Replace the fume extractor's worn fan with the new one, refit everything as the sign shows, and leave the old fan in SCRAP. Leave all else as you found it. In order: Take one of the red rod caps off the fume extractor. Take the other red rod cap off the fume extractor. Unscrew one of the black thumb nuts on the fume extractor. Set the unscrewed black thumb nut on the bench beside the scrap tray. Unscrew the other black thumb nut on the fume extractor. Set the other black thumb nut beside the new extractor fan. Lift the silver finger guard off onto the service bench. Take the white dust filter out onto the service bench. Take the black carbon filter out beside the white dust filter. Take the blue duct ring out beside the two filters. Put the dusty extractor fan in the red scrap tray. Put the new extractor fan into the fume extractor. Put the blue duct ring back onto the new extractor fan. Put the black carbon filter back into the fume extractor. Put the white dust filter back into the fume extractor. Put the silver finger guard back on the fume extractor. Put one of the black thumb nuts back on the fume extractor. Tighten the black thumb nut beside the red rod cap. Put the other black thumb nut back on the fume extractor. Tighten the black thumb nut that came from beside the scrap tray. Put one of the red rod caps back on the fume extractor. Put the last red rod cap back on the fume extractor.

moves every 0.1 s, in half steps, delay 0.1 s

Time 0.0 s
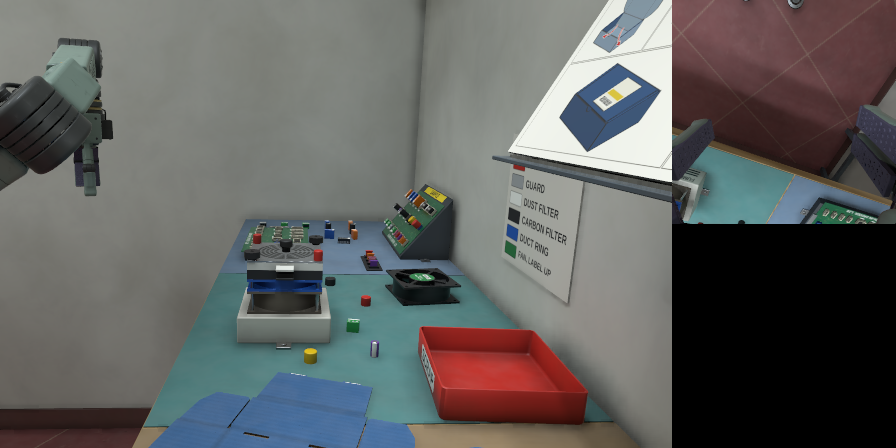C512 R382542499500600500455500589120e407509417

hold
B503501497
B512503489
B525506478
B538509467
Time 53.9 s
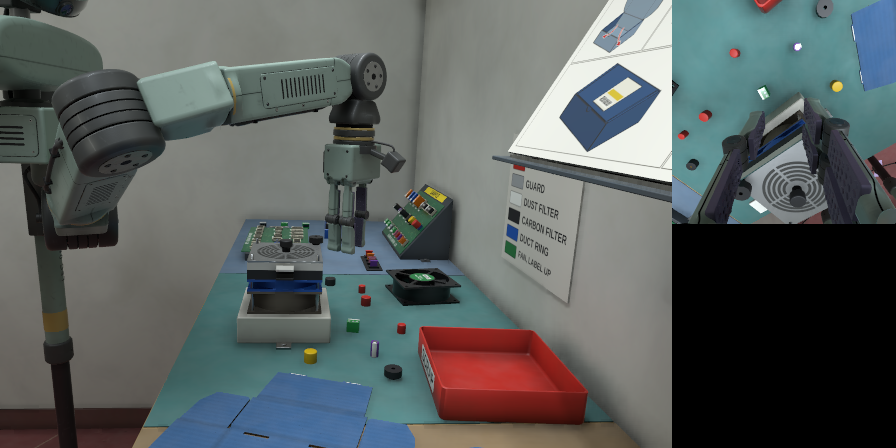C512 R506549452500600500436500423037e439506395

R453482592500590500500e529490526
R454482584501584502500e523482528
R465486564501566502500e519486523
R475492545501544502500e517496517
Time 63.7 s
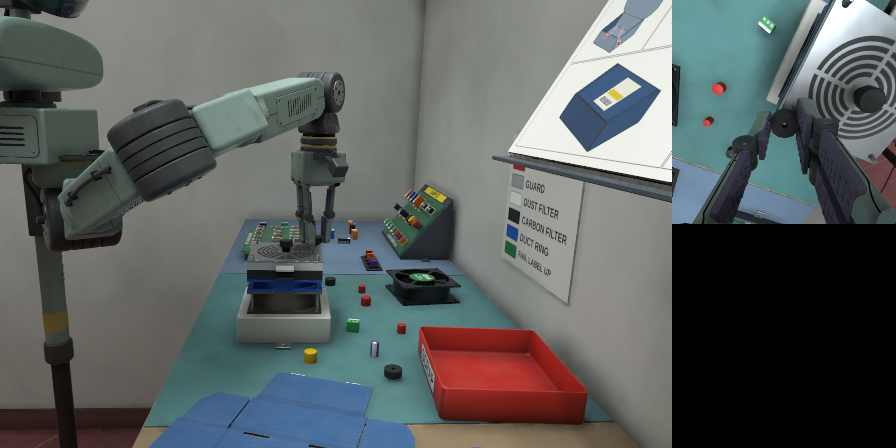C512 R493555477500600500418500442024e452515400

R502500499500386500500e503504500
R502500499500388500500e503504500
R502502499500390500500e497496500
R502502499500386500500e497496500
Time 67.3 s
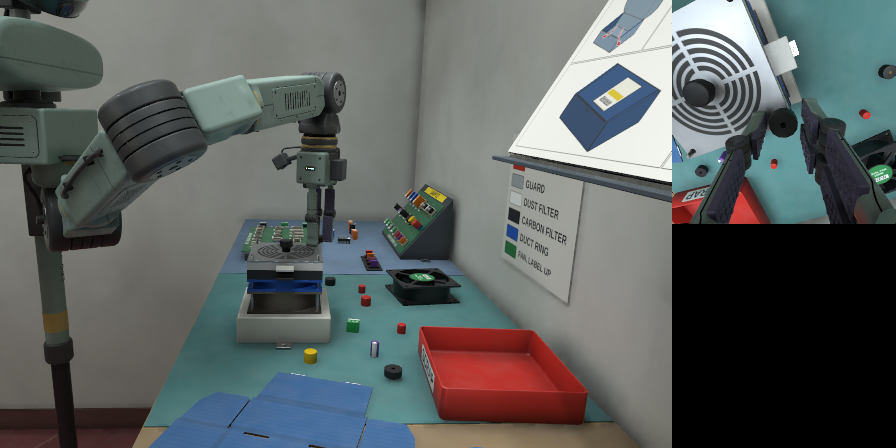C512 R494555477500600500541500591032e448509401

R500500500500614500500e500502500
R500500500500614500500e497498500
R500500500500614500500e500500500
R500500500500614500500e500500500
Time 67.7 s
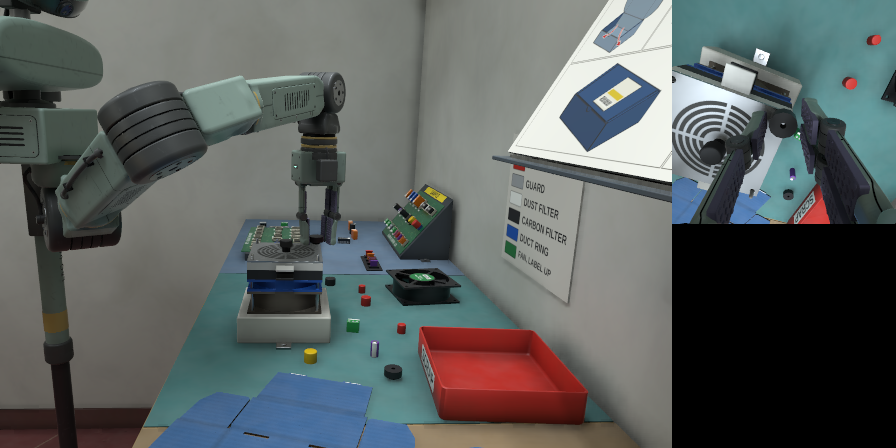C512 R493555477500600500594500533032e448509400

R500500500500610500500e502504499
R500500500500612500500e503506498
R500500500500610500500e504506499
R500500500500612500500e498498501
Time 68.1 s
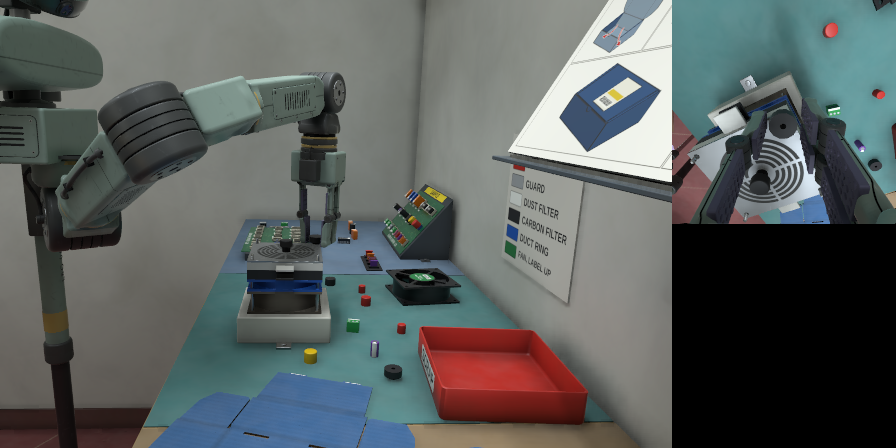C512 R494555477500600500588500453032e449509400

R500500500500612500500e500502500
R500500500500614500500e497498500
R500500500500612500500e500498500
R500500500500612500500e502502499
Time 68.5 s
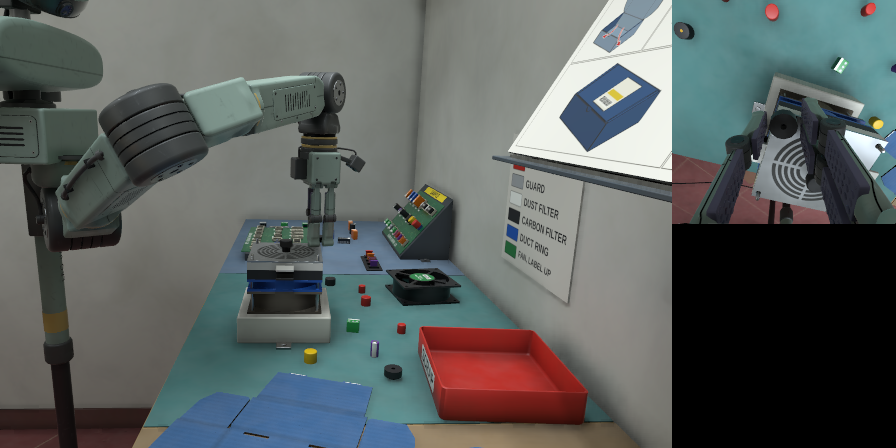C512 R494555477500600500526500403032e449509400

R500500500500612500500e498496501
R500500500500612500500e500500500
R500500500500612500500e498498501
R500500500500612500500e500500500
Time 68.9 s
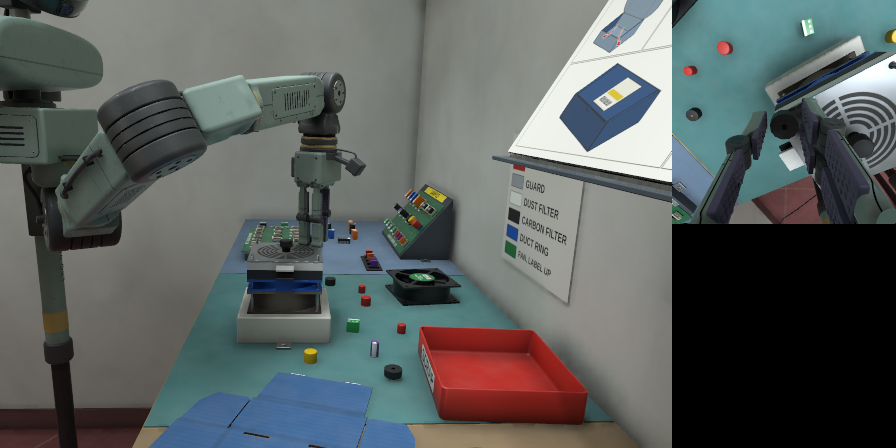C512 R493555477500600500448500415032e449509400

R500500500500612500500e500500500
R500500500500612500500e498494501
R500502500500596500485
R500500500500522500500
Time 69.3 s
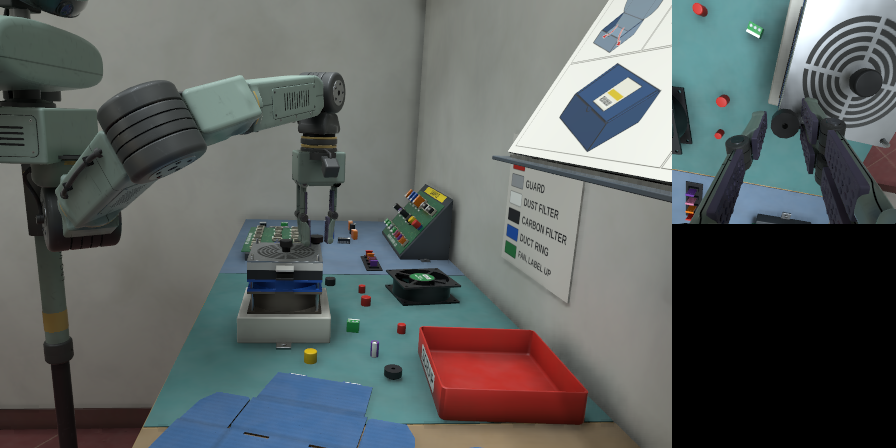C512 R493555477500600500402500479032e448508400

R500500500500440500500e519534496
R500500500500394500500
R502500499500388500500
R502500499500388500500e517532500
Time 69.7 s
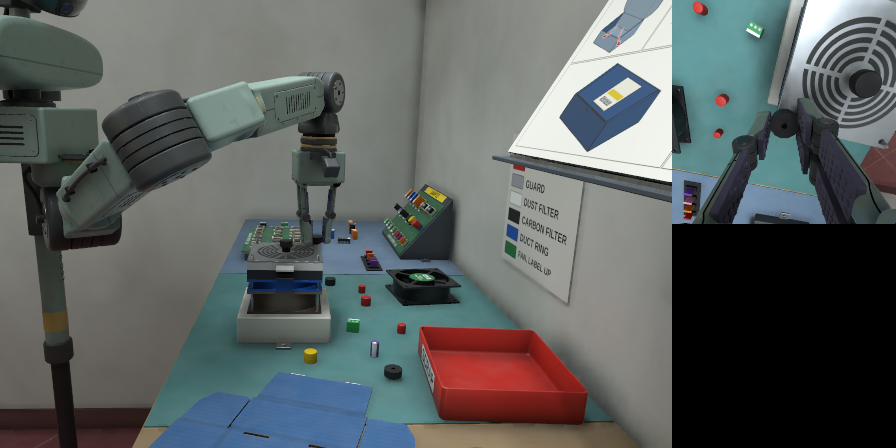C512 R493555477500600500409500459024e451513400

R502500499500388500492e510518500
R502500499500386500500e503506500
R502500499500390500500e503506500
R502502499500388500500e497496500
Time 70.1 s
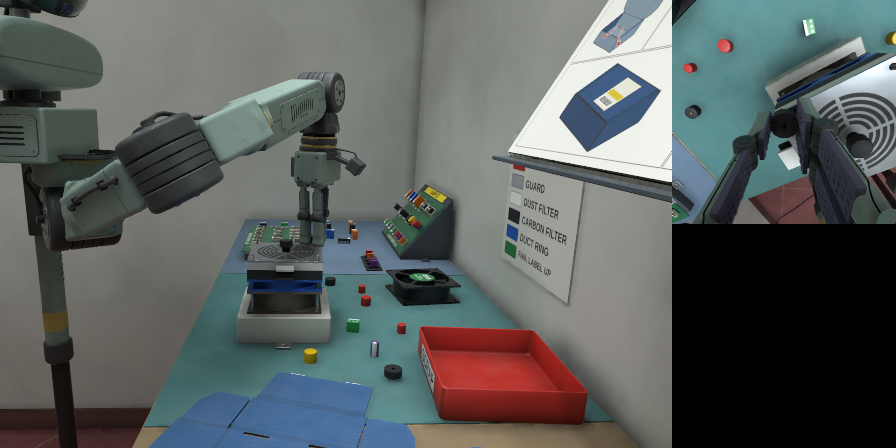C512 R493555477500600500468500405023e453517400

R502502499500388500500e499498498
R502502499500386500500e497496500
R502502499500386500500e502506499
R502502499500390500500e502504499
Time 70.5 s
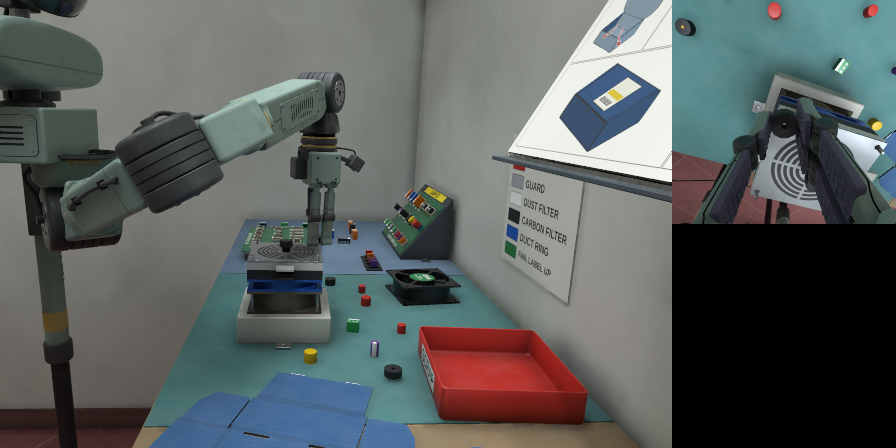C512 R493555477500600500548500412023e453517400

R502502499500388500500e499498498
R502502499502388499500e499502498
R502502499500388500500e496496498
R503502500500388500500e503506500
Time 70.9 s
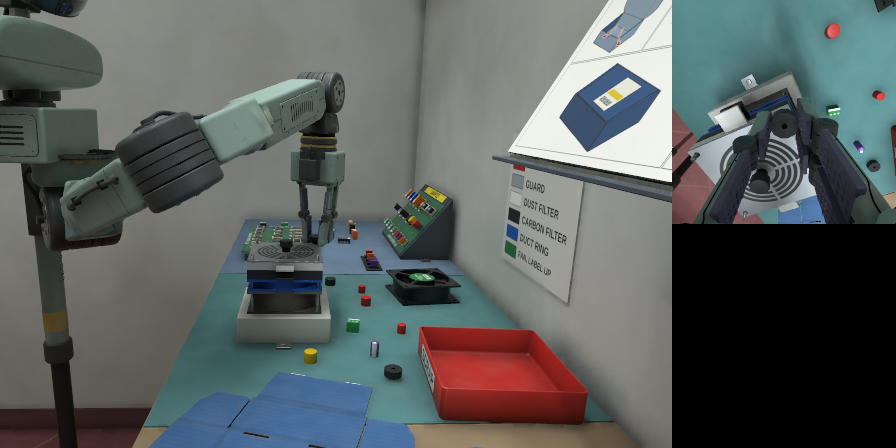C512 R493554477500600500597500474023e453517400

R503502500500390500500e500500500
R503502500500388500500e500500500
R503502500500388500500e499498498
R503502500500386500500e497496500
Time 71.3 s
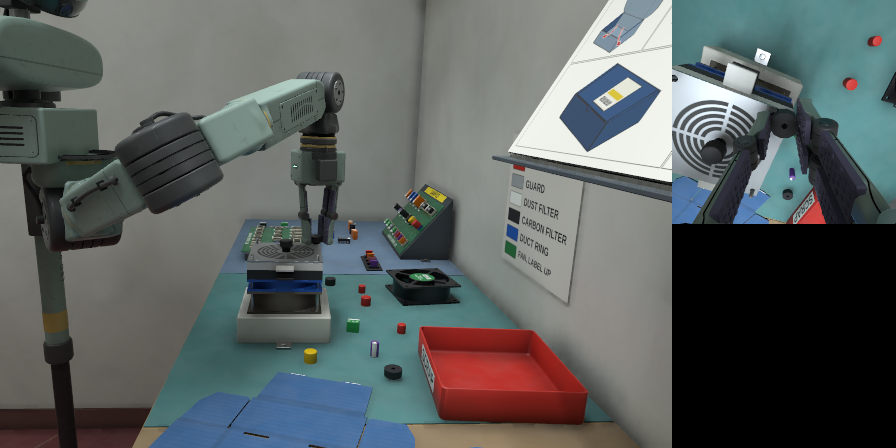C512 R493554477500600500585500552023e453517400

R503502500500388500500e500500500
R503502500500386500500e500500500
R503502500500386500500e503504500
R503502500500386500500e500498500
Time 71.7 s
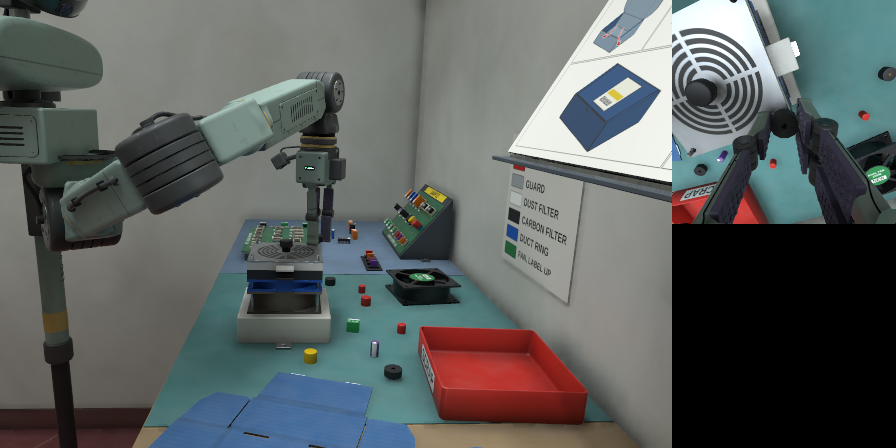C512 R493554477500600500520500598023e453517400

R503502500500390500500e506508501
R503502500500390500500e511520502
R503502500500394500500e506510501
R503502500500434500500
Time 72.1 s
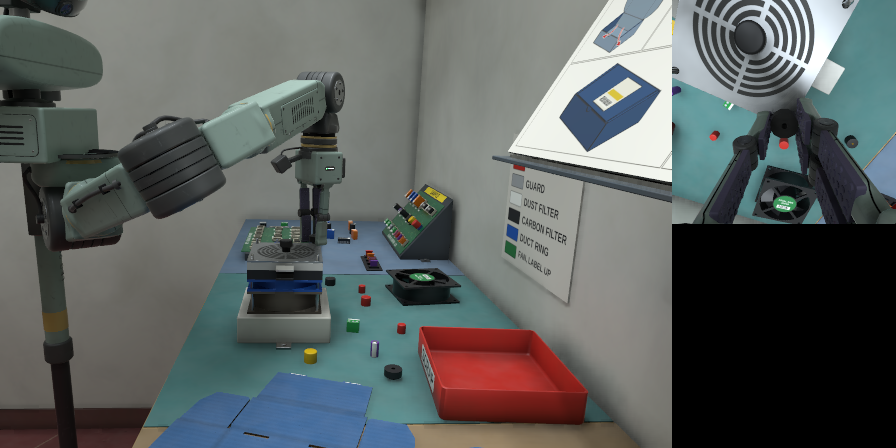C512 R493554477500600500442500581023e454519400

R503502500500474500500
hold
hold
R503502500500546500510e486476498
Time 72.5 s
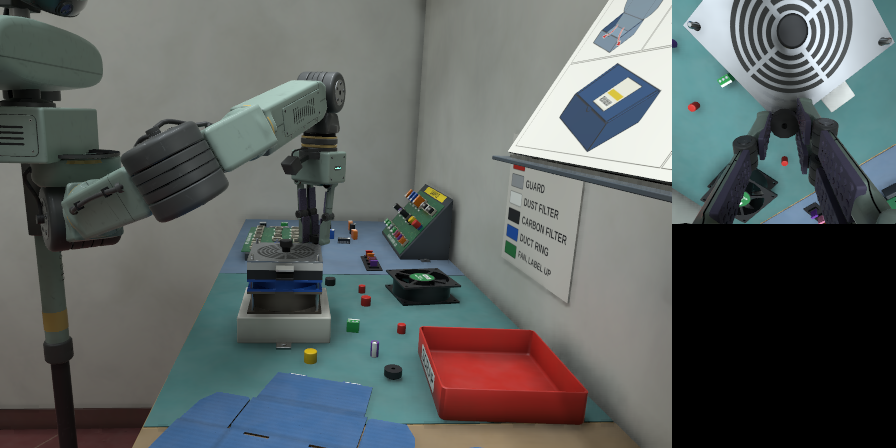C512 R493554477500600500420500560023e455520400

R503502500500592500509
R500502500499612498500
R500500500499612498500
R499500498500612500500e481470501
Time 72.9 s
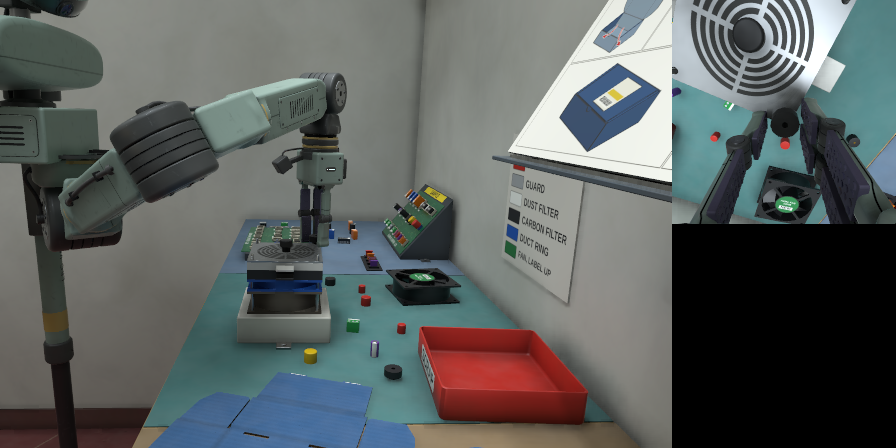C512 R494555477500600500461500592032e451513400

R500500500502614499500e490486500
R500500500502612499500e496498498
R500498500500612500500e500500500
R500500500500612500500e502504499
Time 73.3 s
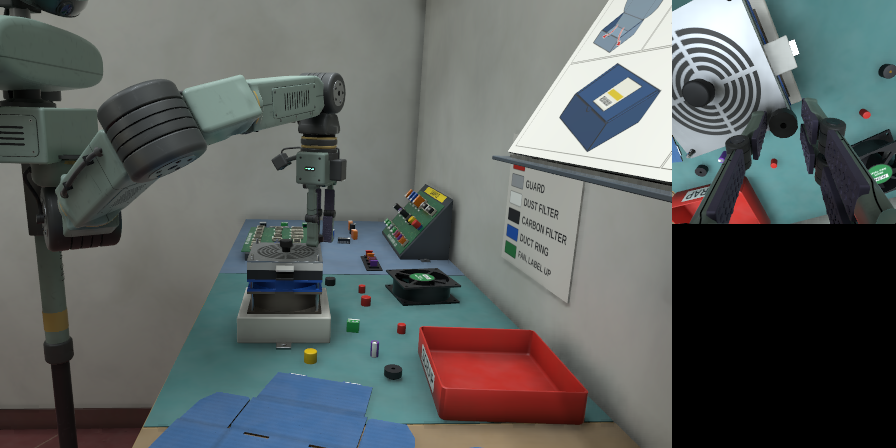C512 R494555477500600500541500591032e448509400

R500500500500610500500e503508498
R500500500500610500500e503508498
R500500500500614500500e497498500
R500500500500612500500e500500500
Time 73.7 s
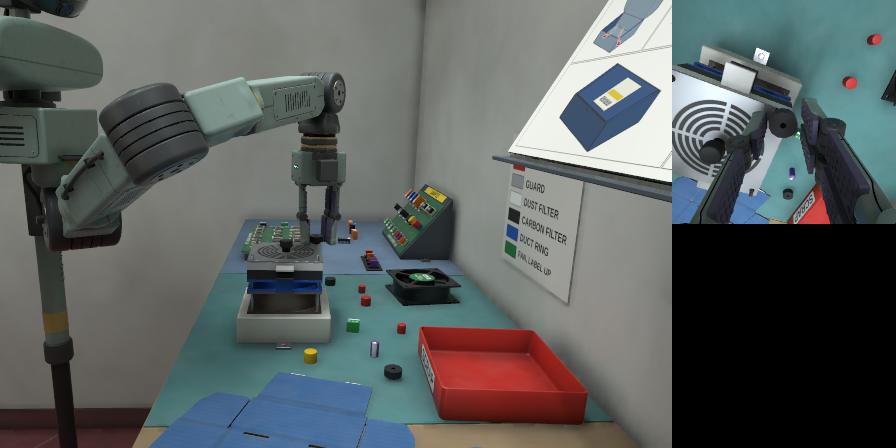C512 R494555477500600500594500533032e449510400

R500500500500614500500e497496500
R500500500500612500500e499500498
R500500500500614500500e502502499
R500500500500610500500e497496500
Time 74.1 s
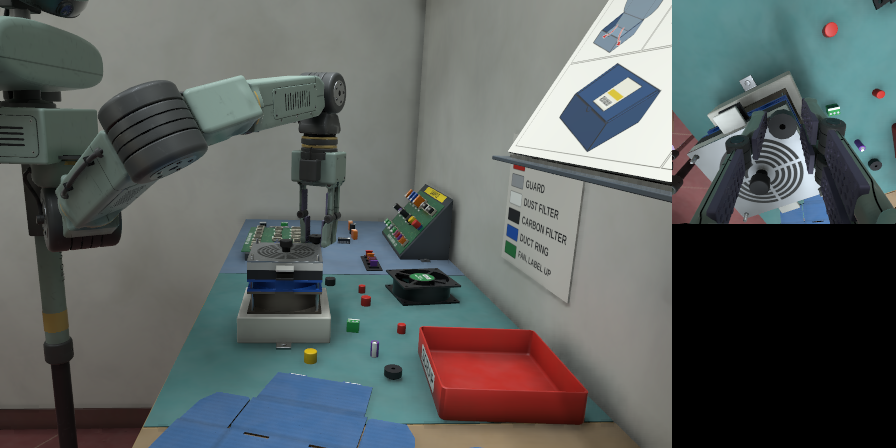C512 R494555477500600500588500453032e449509401

R500500500500612500500e500500500
R500500500500612500500e497498500
R500500500500612500500e500500500
R500500500500612500500e502504499
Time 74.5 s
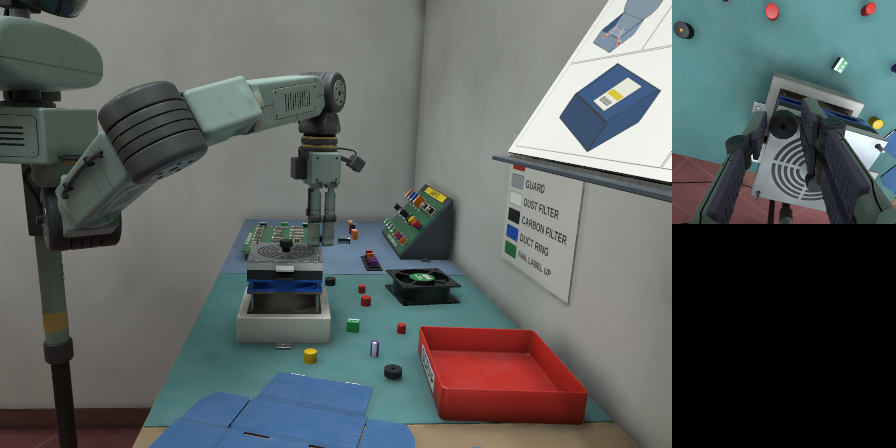C512 R494555477500600500527500404032e449509400

R500500500500612500500e498498501
R500500500500612500500e500500500
R500500500500614500500e498496501
R500500500500612500500e500500500
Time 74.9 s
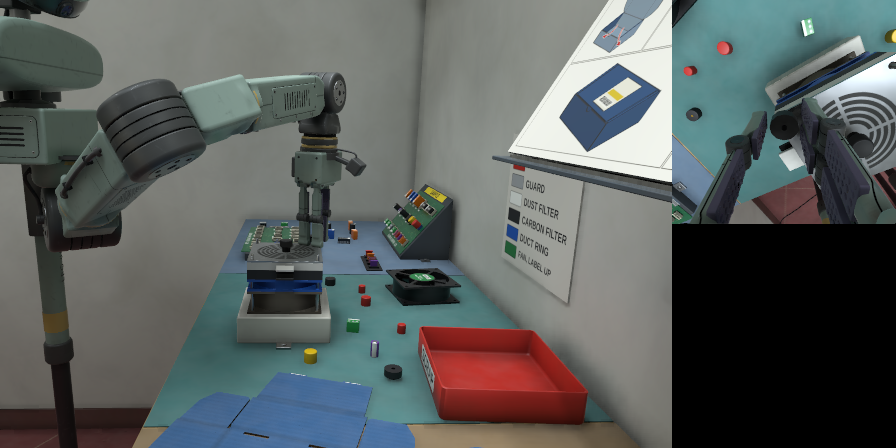C512 R494555477500600500448500415032e448509400

R500500500500612500500e504508499
R500500500500612500500e498496501
R500502500500596500485
R500500500500520500500
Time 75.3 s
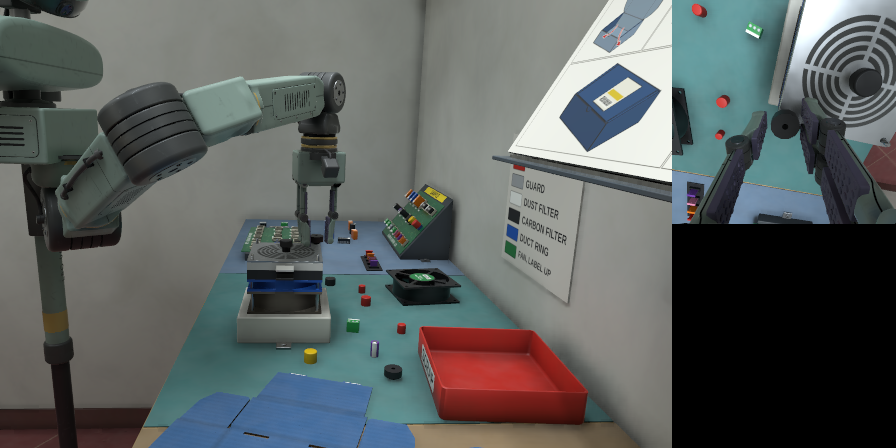C512 R494555477500600500402500481032e448509400

R500500500500438500500
R500500500500396500500e531552495
R502500499500386500500
R502500499500386500500
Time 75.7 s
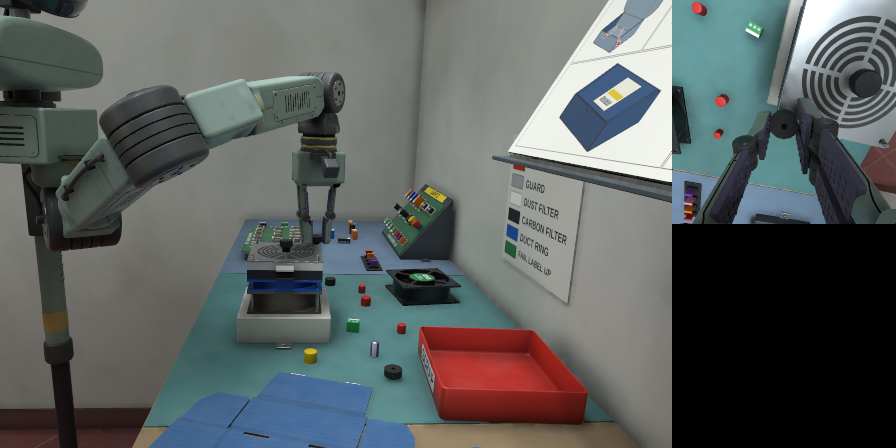C512 R493555477500600500409500460024e450512400

R502500499500386500493e511520502
R502500499500388500500e498496501
R502500499500390500500e500500500
R502500499500386500500e502504499
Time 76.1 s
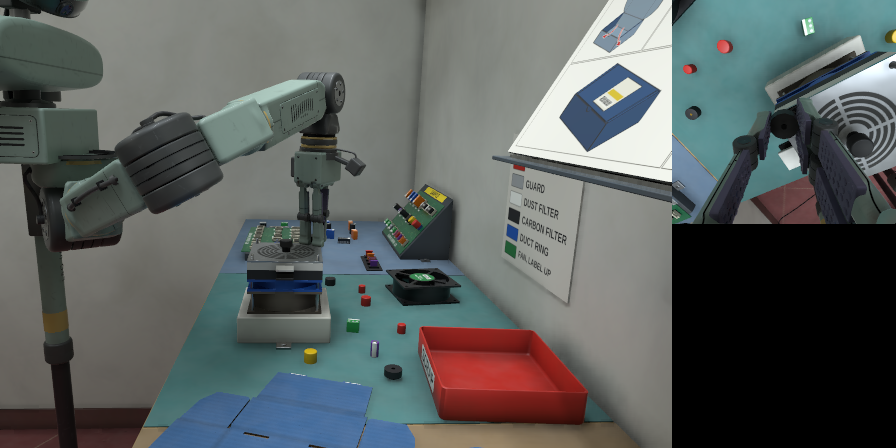C512 R493555477500600500467500406023e453517400

R502500499500386500500e503506500
R502500499500386500500e497494500
R502500499500390500500e497496500
R502500499502390499500e497496500
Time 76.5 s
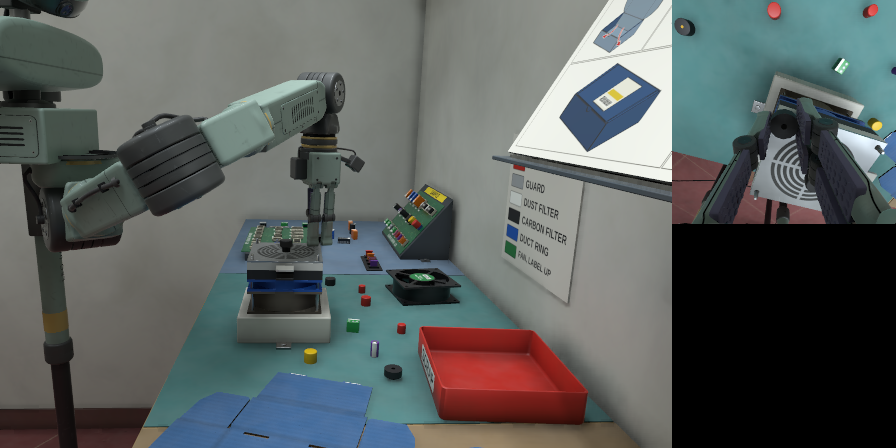C512 R493555477500600500548500412023e453518400

R502500499502388499500e502506499
R502500499500386500500e502504499
R503500500500386500500e498496501
R503500500500388500500e500500500
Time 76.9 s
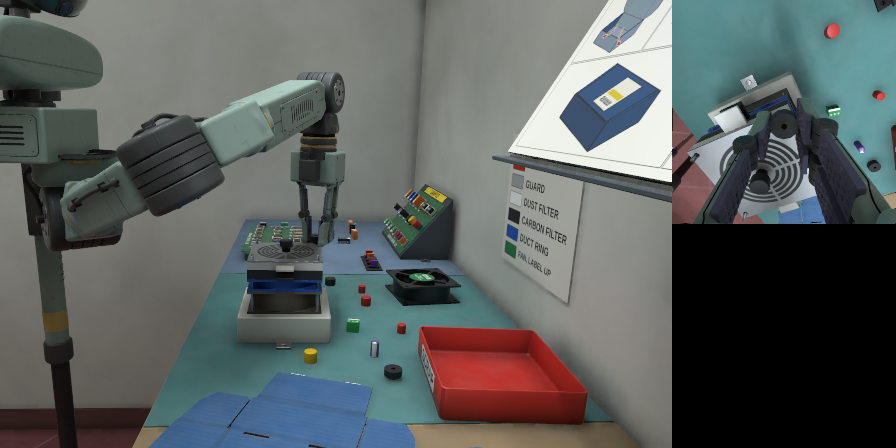C512 R493555477500600500597500474023e454518400

R503500500500390500500e497494500
R502500499500388500500e497496500
R502500499500386500500e497496500
R503500500500390500500e503504500
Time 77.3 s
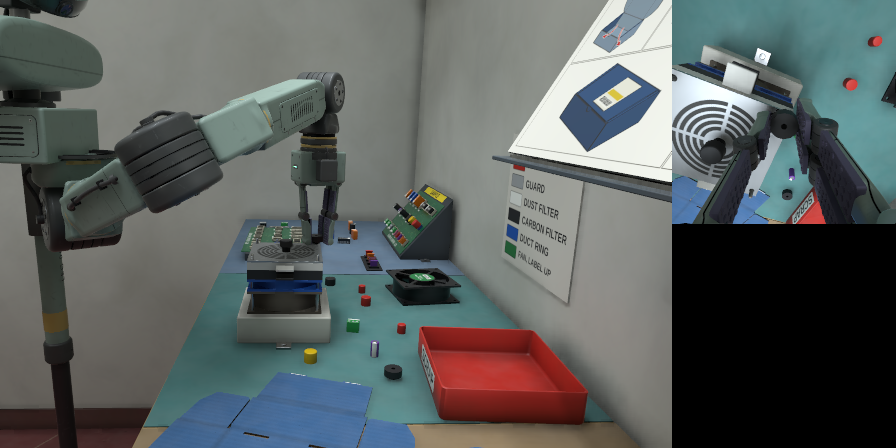C512 R493555477500600500585500553023e453517400

R503500500500388500500e502502499
R503500500500388500500e497494500
R503500500500386500500e499500498
R502500499500386500500e497496500
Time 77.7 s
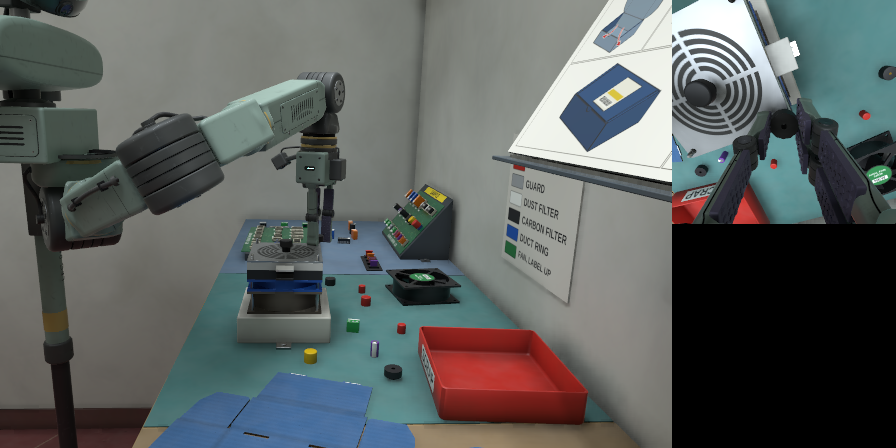C512 R493555477500600500521500598023e453517400

R502500499500388500500e503506500
R502500499500386500500
R502500499500394500500e507514500
R502502499500432500500e494490499
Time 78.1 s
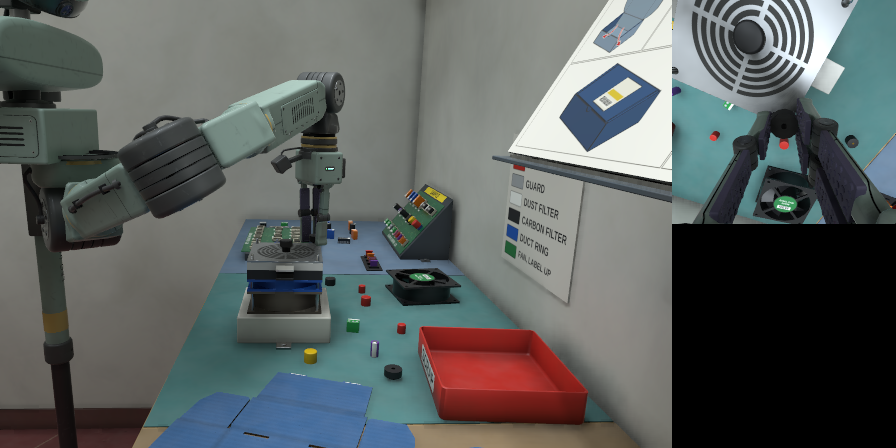C512 R493555477500600500442500582023e455520400

hold
hold
hold
R502502499500546500510
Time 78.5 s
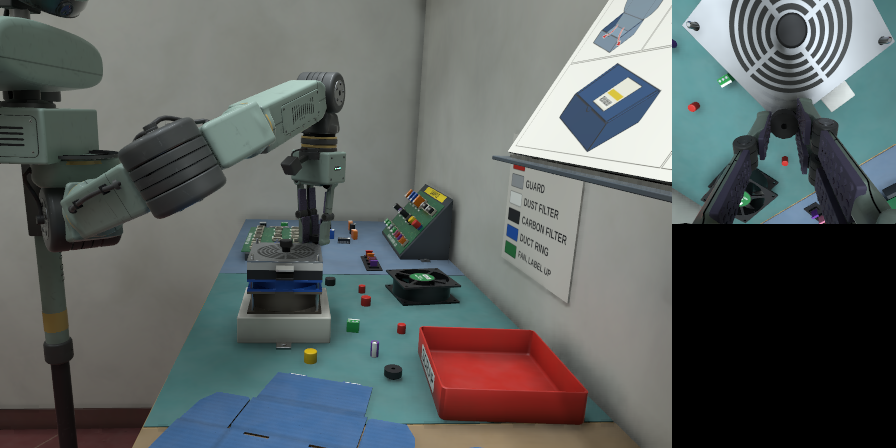C512 R493555477500600500421500561023e454519400

R502502499500592500509
R500500500500612500500e471448501
R500498500500616500500
R500500500500612500500e486476500
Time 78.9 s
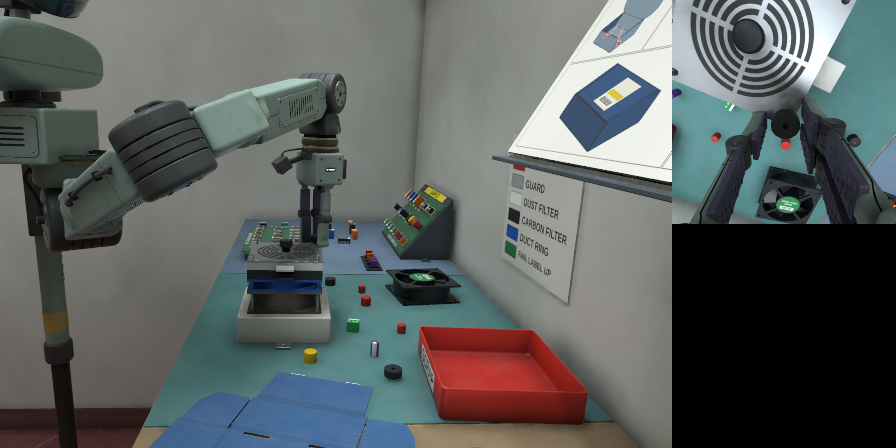C512 R494555477500600500462500593032e450512400

R500500500500614500500e499500498
R500496500500614500500e497498500
R500492500500614500500e498498501
R500494500500614500500e497496500
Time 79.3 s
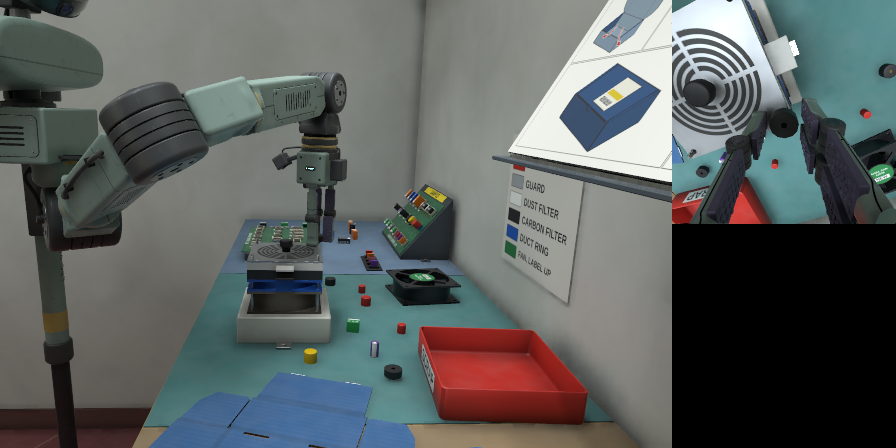C512 R494554477500600500542500591032e449509401

R500498500500614500500e500500500
R500500500500614500500e504508499
R500500500500612500500e502504499
R500500500500612500500e500498500
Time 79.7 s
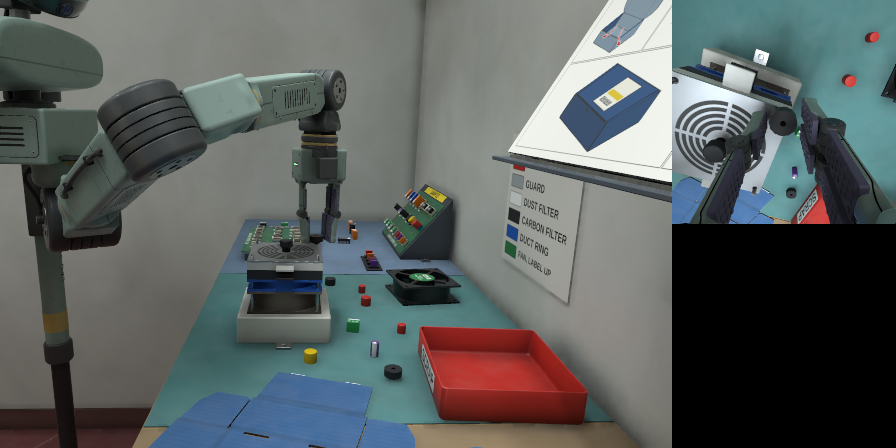C512 R493554477500600500595500530032e449509401

R500500500500612500500e500500500
R500500500500616500500e498496501
R500500500500614500500e500500500
R500500500500614500500e498496501
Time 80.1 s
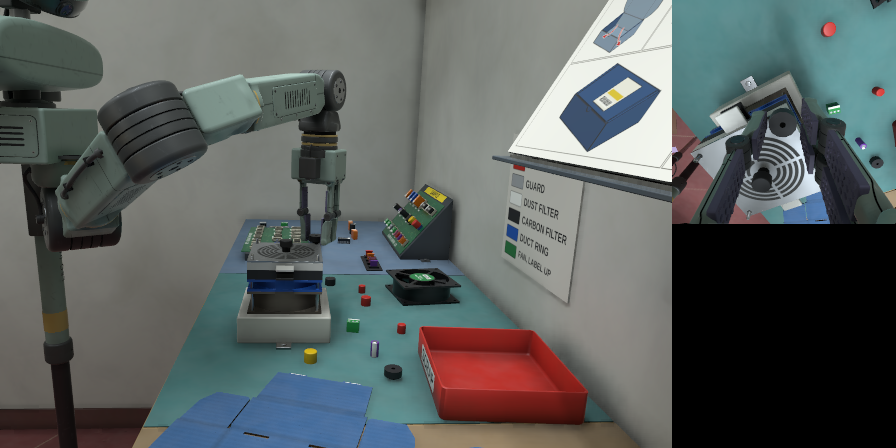C512 R494554477500600500587500451032e448509401

R500500500500614500500e500500500
R500500500500614500500e504508499
R500500500500612500500e503504500
R500500500500616500500e501500502
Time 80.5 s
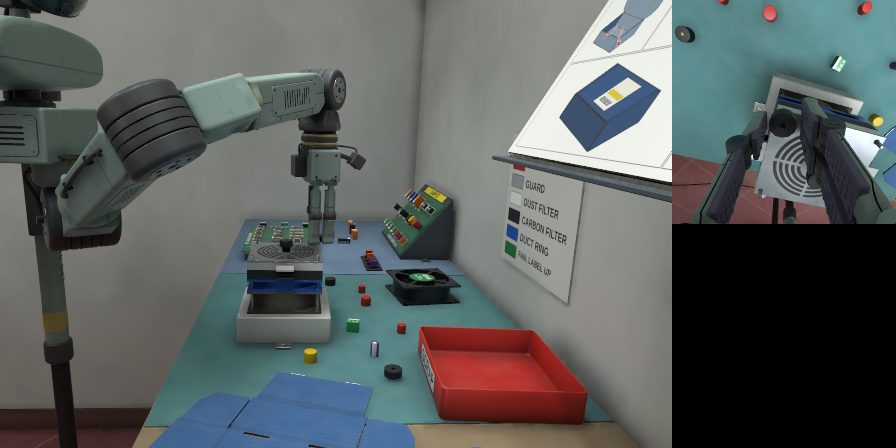C512 R494554477500600500524500403032e449509400

R500500500500616500500e501498502
R500500500500612500500e497494502
R500500500500612500500e501500502
R500500500500614500500e498496501
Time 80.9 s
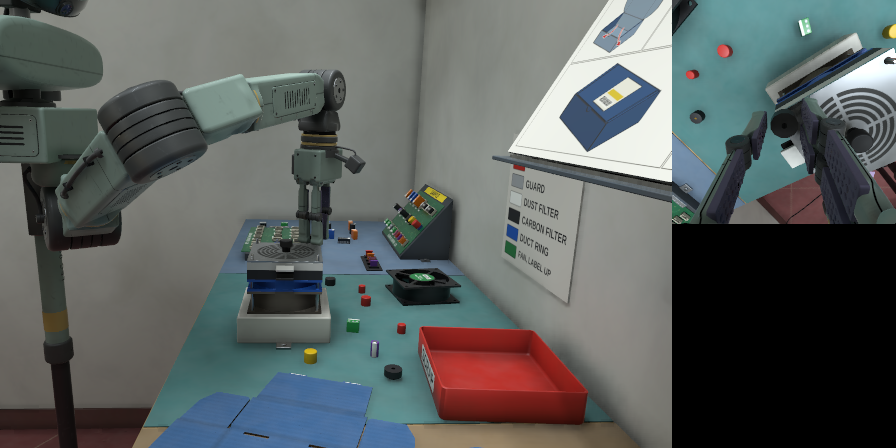C512 R494554477500600500445500417032e448508401

R500500500500600500485e503504500
R500500500500524500500
R500500500500440500500e525542497
R500500500500398500500
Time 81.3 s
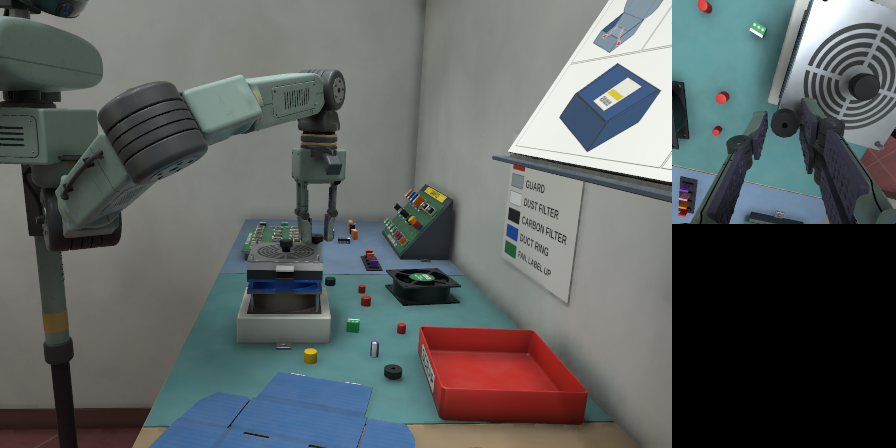C512 R494554477500600500408500461028e449510400

R500500500500390500500e520534500
R500500500500388500500e508516501
R500500500500390500492e498496501
R500500500500388500500e503504500
